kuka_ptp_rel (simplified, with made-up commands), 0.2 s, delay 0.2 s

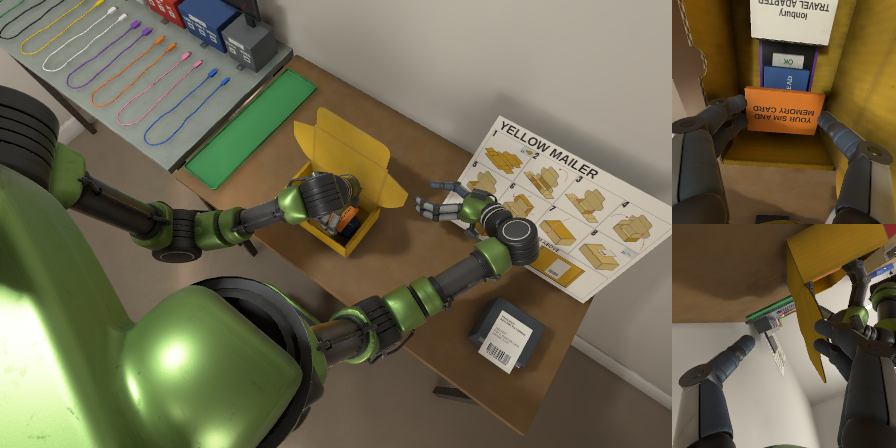R joints 24 20 82 59 -86 -161, 584 -220 944, -13 93 -35, -94 0 34, 65, tips 0 -42 145, 12 41 147, -12 41 146. L joints -45 7 108 -27 -85 -141, 444 -66 869, 0 1 -100, 100 0 0, 77, tips 0 46 145, 12 -47 147, -12 -47 146. Torso joints 607. Base. Camera 135 -301 1757, 29 24 -93, 61 -79 -2

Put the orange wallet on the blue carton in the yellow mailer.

R: GRIP(65.8)
L: GRIP(61.7)
